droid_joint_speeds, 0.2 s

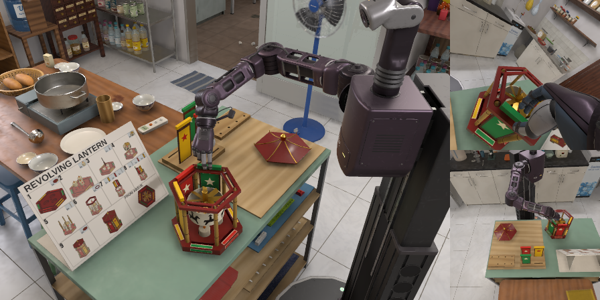R joints 84 49 -100 92 116 -52 -54, 490 -129 221, -2 -1 -100, 11 99 -1, 23, tips 13 21 105, 20 57 106, 6 57 106, -8 34 50, -17 32 47. Torso joints 780. Base. Camera 405 853 1049, 3 -78 -62, -100 -3 0

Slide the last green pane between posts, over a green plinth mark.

[0.10, 0.22, 0.04, 0.00, -0.02, -0.01, 0.24, 0.64, 0.000, 0.004, -0.005, 0.000, -0.003, -0.005, 0.000, 0.000, 0.000, 0.000, -0.001, 0.011, 0.000, 0.000, 0.005, 0.000, 0.000, 0.000, 0.00]
